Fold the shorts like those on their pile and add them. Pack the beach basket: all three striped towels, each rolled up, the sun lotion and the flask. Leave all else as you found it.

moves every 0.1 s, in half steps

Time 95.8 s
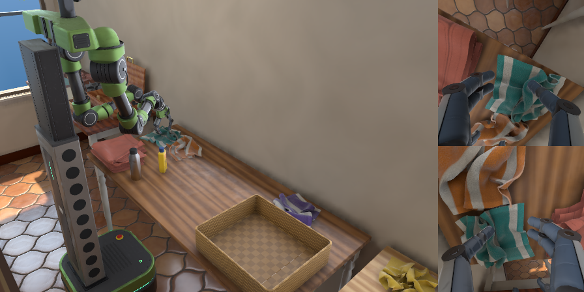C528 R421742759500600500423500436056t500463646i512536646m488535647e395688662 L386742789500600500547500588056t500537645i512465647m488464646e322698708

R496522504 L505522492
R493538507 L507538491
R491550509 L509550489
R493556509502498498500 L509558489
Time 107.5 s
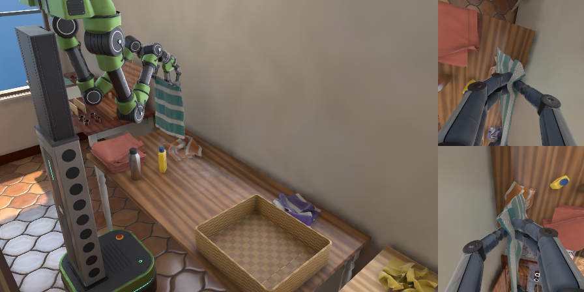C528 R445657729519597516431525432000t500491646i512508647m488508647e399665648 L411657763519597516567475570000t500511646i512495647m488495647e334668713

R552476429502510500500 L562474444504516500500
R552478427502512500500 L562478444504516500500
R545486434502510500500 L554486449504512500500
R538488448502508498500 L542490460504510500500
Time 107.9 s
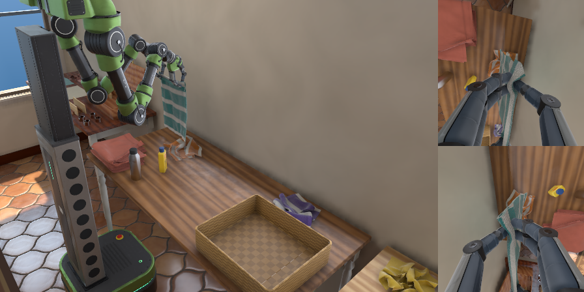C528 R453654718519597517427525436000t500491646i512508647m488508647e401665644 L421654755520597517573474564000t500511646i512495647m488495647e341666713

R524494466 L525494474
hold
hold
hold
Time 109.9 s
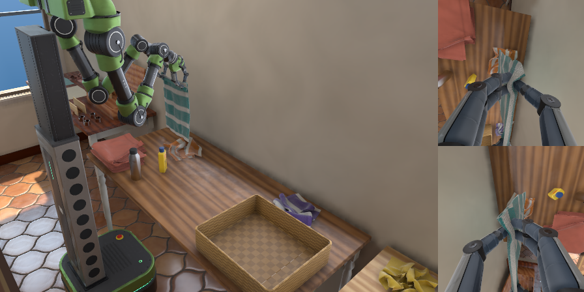C528 R455653715520597517426526438000t500491646i512508647m488508647e402666642 L424654752520597517574474562000t500511646i512495647m488495647e343666712

hold
hold
hold
hold
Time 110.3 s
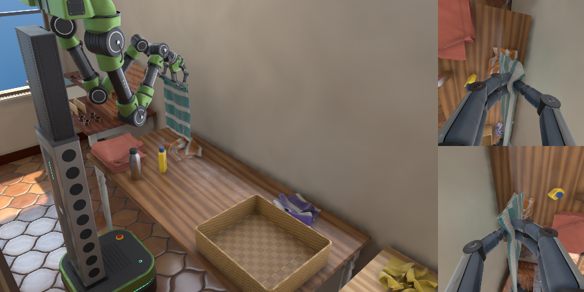C528 R455653715520597517426526438000t500491646i512508647m488508647e402666642 L424654752520597517574474562000t500511646i512495647m488495647e343666712

hold
hold
hold
hold
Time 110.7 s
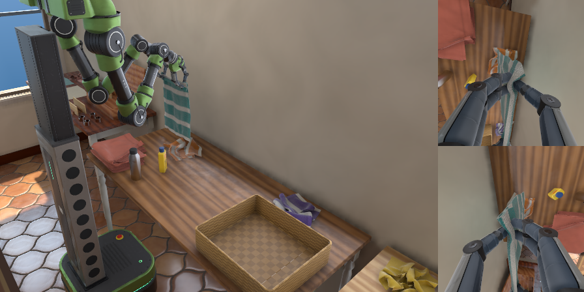C528 R455653715520597517426526438000t500491646i512508647m488508647e402666642 L424654752520597517574474562000t500511646i512495647m488495647e343666712

hold
hold
hold
hold
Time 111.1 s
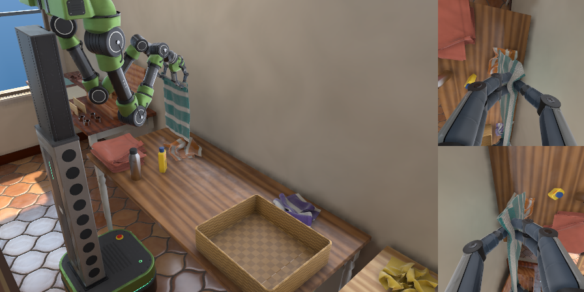C528 R455653715520597517426526438000t500491646i512508647m488508647e402666642 L424654752520597517574474562000t500511646i512495647m488495647e343666712

hold
hold
hold
hold
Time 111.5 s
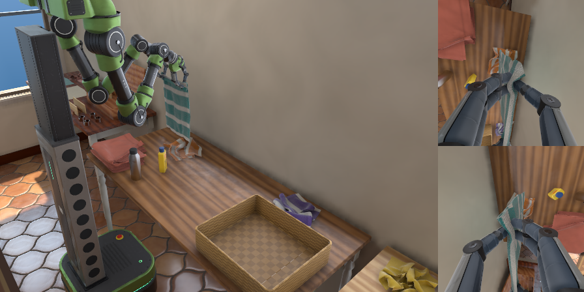C528 R455653715520597517426526438000t500491646i512508647m488508647e402666642 L424654752520597517574474562000t500511646i512495647m488495647e343666712

hold
hold
hold
hold
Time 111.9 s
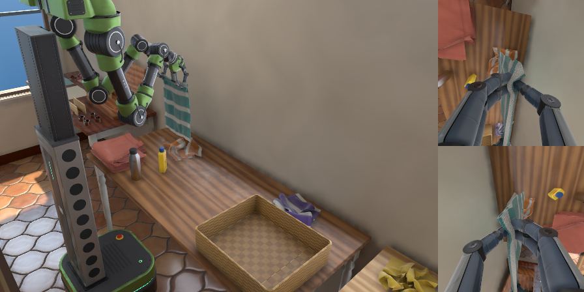C528 R455653715520597517426526438000t500491646i512508647m488508647e402666642 L424654752520597517574474562000t500511646i512495647m488495647e343666712

hold
hold
hold
hold
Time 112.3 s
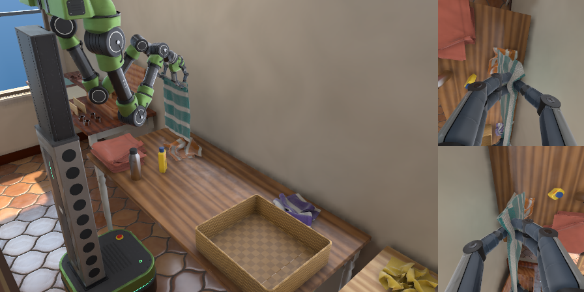C528 R455653715520597517426526438000t500491646i512508647m488508647e402666642 L424654752520597517574474562000t500511646i512495647m488495647e343666712

hold
hold
hold
hold
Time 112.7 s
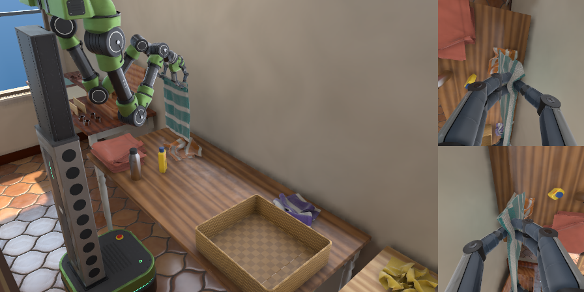C528 R455653715520597517426526438000t500491646i512508647m488508647e402666642 L424654752520597517574474562000t500511646i512495647m488495647e343666712

hold
hold
hold
hold
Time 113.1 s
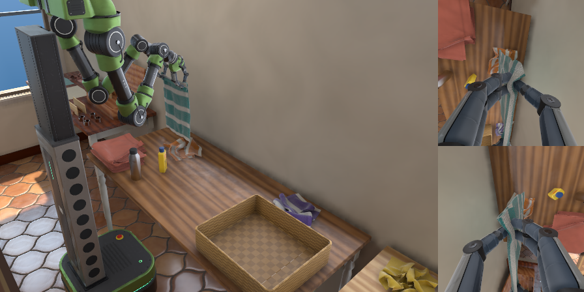C528 R455653715520597517426526438000t500491646i512508647m488508647e402666642 L424654752520597517574474562000t500511646i512495647m488495647e343666712

hold
hold
hold
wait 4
B500496500
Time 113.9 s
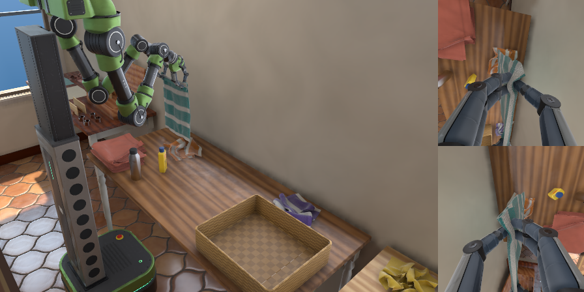C528 R455653715520597517426526438000t500491646i512508647m488508647e402666642 L424654752520597517574474562000t500511646i512495647m488495647e343666712

B501488500
B502478500
B502470500
B503462500
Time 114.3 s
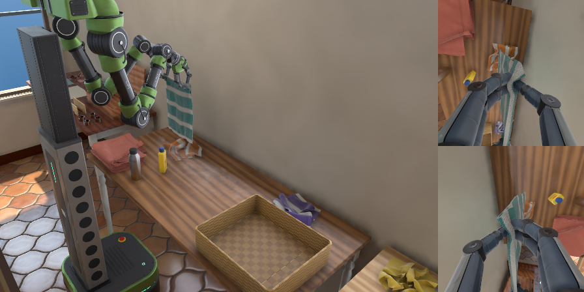C528 R461653709520597516426526437000t500491646i512508647m488508647e407666637 L430654746520597517574474562000t500511646i512495647m488495647e348666707

B503454500
B504447500
R500500496 B504442501
B505438501
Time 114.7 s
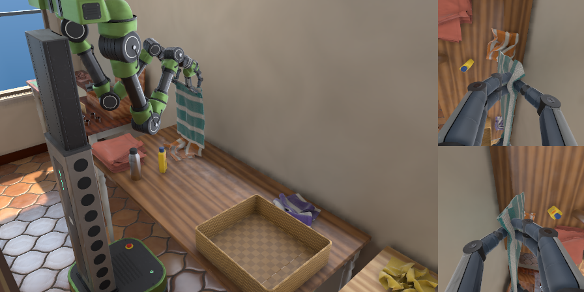C528 R477653693520597517426526437000t500491646i512508647m488508647e421666622 L446653730520597517574474562000t500511646i512495647m488495647e363666692

B505434500
B505432500
B505431500
B505431500
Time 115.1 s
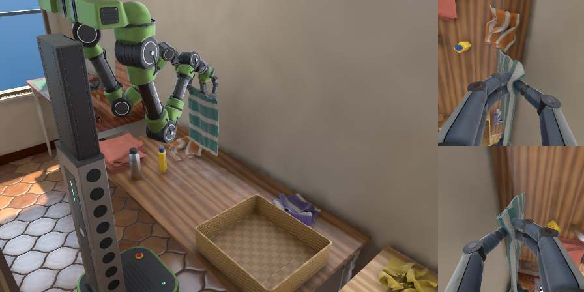C528 R494654676520597517426526437000t500491646i512508647m488508647e441666602 L463654712520597517574474562000t500511646i512495647m488495647e382666672

B505432500
B504434501
B504438501
B504443500
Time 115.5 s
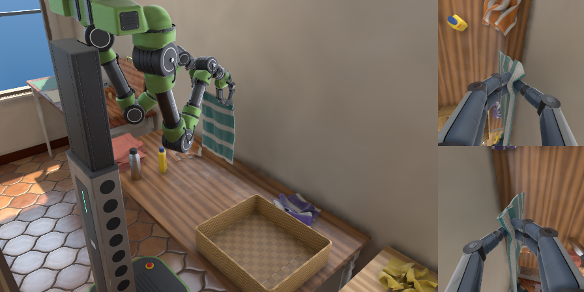C528 R515654653520597517426526437000t500491646i512508647m488508647e460666582 L484653690520597517574474562000t500511646i512495647m488495647e401666652

B504450500
B503456500
B503464500
B502471500
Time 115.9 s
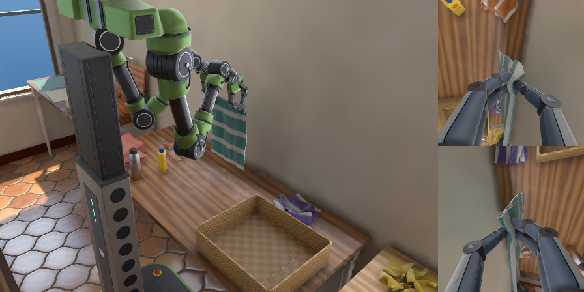C528 R527654642519597517426526437000t500491646i512508647m488508647e473666569 L496653678520597517574474562000t500511646i512495647m488495647e414666639

B501480500
B501489500
hold
hold
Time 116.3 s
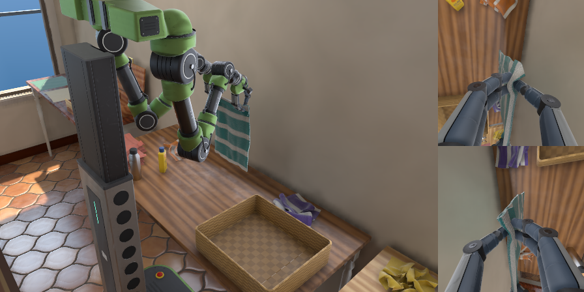C528 R530654638519597517426526437000t500491646i512508647m488508647e477666565 L499653674520597517574474562000t500511646i512495647m488495647e418666635

hold
hold
hold
hold
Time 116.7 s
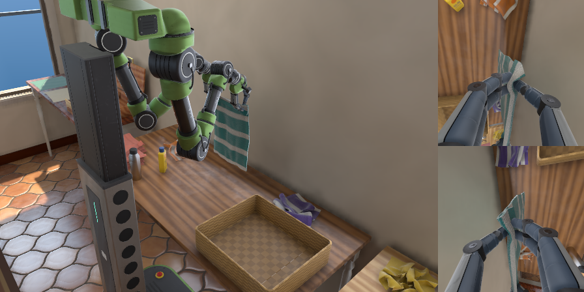C528 R529654639520597517426526437000t500491646i512508647m488508647e477666565 L498654676520597517574474563000t500511646i512495647m488495647e418666635

hold
hold
hold
hold
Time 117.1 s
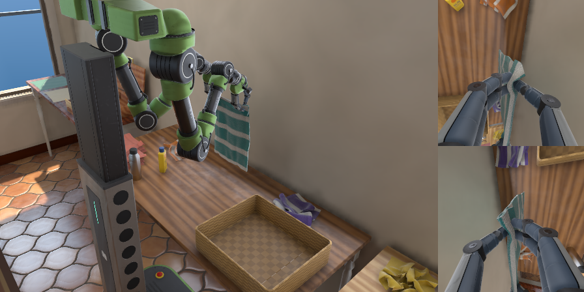C528 R530654638520597517426526437000t500491646i512508647m488508647e477666565 L499654675520597517574474562000t500511646i512495647m488495647e418666635

R496498500500500500500 L496498500
L498498498
hold
hold
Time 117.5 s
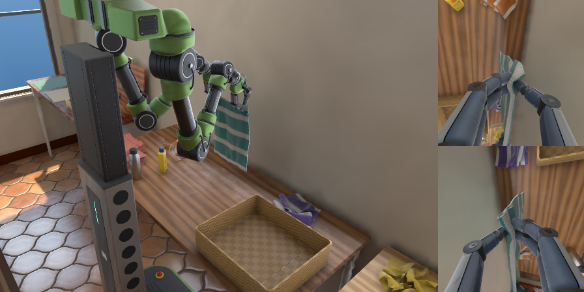C528 R530653638519597517427526437000t500491646i512508647m488508647e477666565 L499653675520597517574474562000t500511646i512495647m488495647e418666635

hold
R491504491498500502500 L488504495498500502500
R480510484496500504500 L477510488495500506500
R465518474493500507500 L462518476493500509500
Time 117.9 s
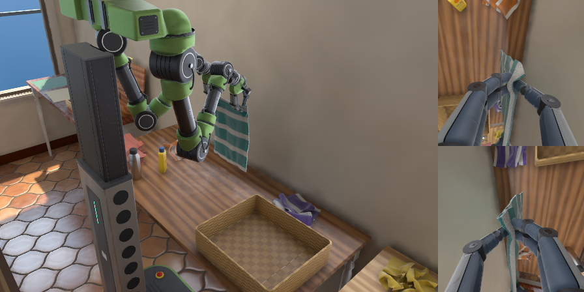C528 R528654637518597516426524437000t500491646i512508647m488508647e476666565 L497654674518597515574476563000t500511646i512495647m488495647e417666635

R453522465491502511500 L451524467491500511500
R448526458488502515500 L444528460489500513500
R444528456486502515500 L442530458488500515500
R444530456486502515500 L442530458486500517500
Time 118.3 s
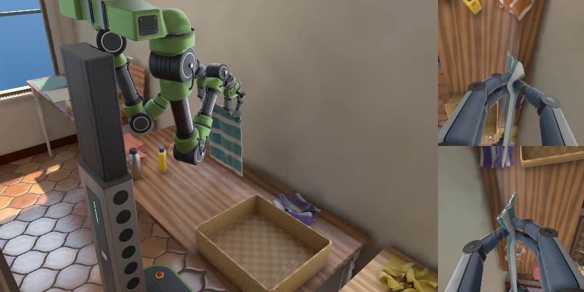C528 R521658632512599511425516436000t500491646i512508647m488509647e473667561 L490658668513599510575484564000t500511646i512495647m488495647e412667633

R444532456486500515500 L444532460486500517500
R444534456486500515500 L444534460486500517500
R444534456486500515500 L444534458488500515500
R444534456486502515500 L444534458488500515500
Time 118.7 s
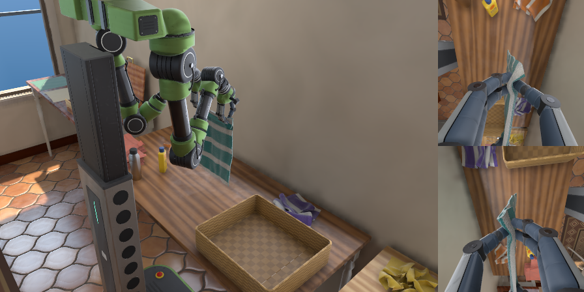C528 R512663625504600503424505435000t500492646i512509647m488509647e470668555 L481663662504600503576495565000t500511646i512495647m488495647e406669630

R446534456486502515500 L442534456488502515500
R445534454488502515500 L442536456486500515500
R443536452488500515500 L441536453488500515500
R439536447488500515500 L439536451488500515500
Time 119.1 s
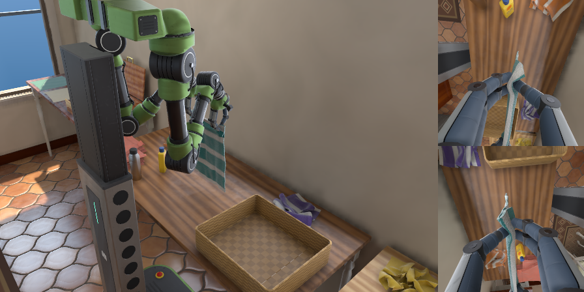C528 R502670617495600496424494436000t500492645i512509647m488509647e467669549 L471670653495600496576506564000t500510646i512495647m488495647e399669628

R437536445489500513500 L435536447491500513500
R435536445489502513500 L433536447489500513500
R437536445489502513500 L433538447489500513500
R443538450489500513500 L441540453489500513500
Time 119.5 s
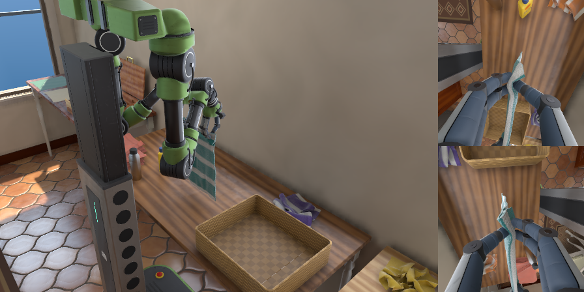C528 R492675608488599490424484437000t500492645i512509647m488509647e463670539 L461676645488599490576516564000t500510646i512495647m488495647e388669625

R452542459491500513500 L450542460491500513500
R467546472491500511500 L467544474491500511500
R483548486493500509500 L483548486493500509500
R506554503493500507500 L504554504493500507500
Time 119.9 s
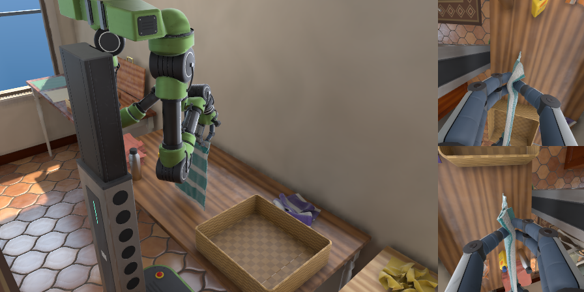C528 R486683604482597485426477437000t500492645i512509647m488509647e461669531 L456683640483597485575523563000t500510646i512495647m488495647e380669624

R522558516 L520560520
R537562528 L533562532498500504500
R543560535 L540560536
R546556537 L544554539
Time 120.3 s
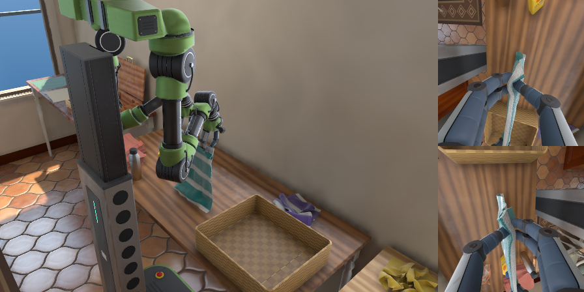C528 R492692608480597483426474437000t500492645i512509647m488509647e461669533 L461692645480597483574526562000t500510646i512495647m488495647e382669624

R548550539502502498500 L546550541502500498500
R548546539502502496500 L546546541502500496500
R550544540 L548544541505500494500
R550542540503500494500 L548542543
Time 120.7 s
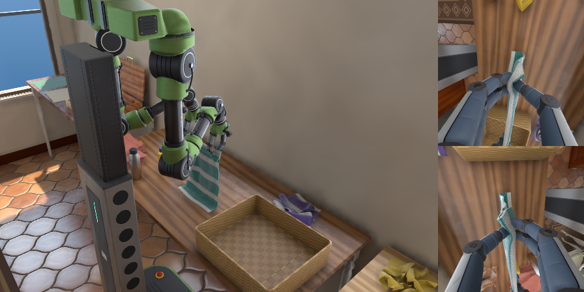C528 R500700615481597484426475438000t500492645i512509647m488509647e462670538 L469700651482597484574524562000t500510646i512495647m488495647e388669625

R550542541505500494500 L548542543505500494500
R550542541505500494500 L548544543
R550544540505500494500 L546544541505500494500
R548546537505500494500 L546546541505500494500
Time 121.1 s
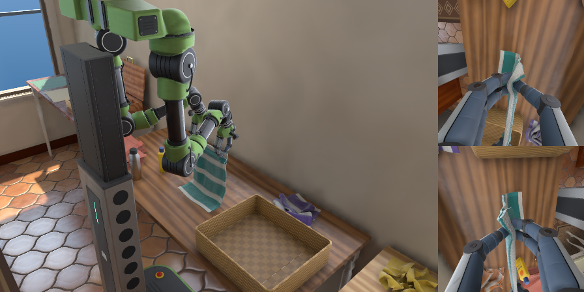C528 R508707622484598486425479437000t500492645i512509647m488509647e465670544 L477706658484598486575522563000t500510646i512495647m488495647e394670627

R546548537507500493500 L544548539507500493500
R544550537507500493500 L542550539507500493500
R543550535507500491500 L540552536507500493500
R543552535507500491500 L540552536507500493500
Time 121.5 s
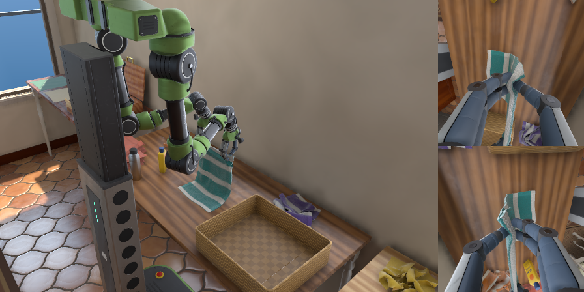C528 R514713627487598489425483436000t500492645i512509647m488509647e467669548 L484713664487598488576518563000t500510646i512495647m488495647e398669628

R543554535507502491500 L540554536507500491500
R543556535507502493500 L540554536509500491500
R541554532507502493500 L538554536507500491500
R533548526505500492500 L533548530507500493500
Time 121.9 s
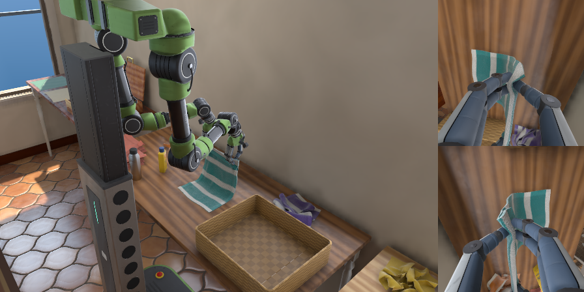C528 R522723634491599493424488436000t500492645i512509647m488509647e470669552 L492723670491599492576511564000t500510646i512495647m488495647e402669630

R526538521505500492500 L524540523
R517524512 L513524513504500496500
hold
L500504502
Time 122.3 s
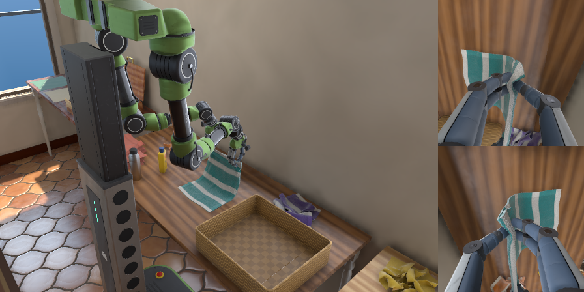C528 R525727636493600494424491436000t500492645i512509647m488509647e471669554 L494727673493600494576509564000t500510646i512495647m488495647e405669631

hold
hold
hold
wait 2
R498498498e502508502 L496500500e500508500
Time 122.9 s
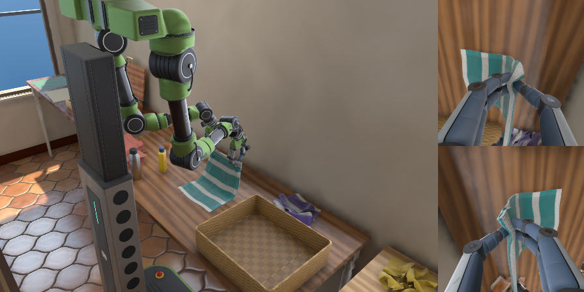C528 R525727636493600494424491436000t500492645i512509647m488509647e471669554 L495727673493600494576509564000t500510646i512495647m488495647e405669631

Re502514502 Le500514500
Re502522502 Le502522500
Re502526502 L496498500e502526500
Re502530502 Le502530502
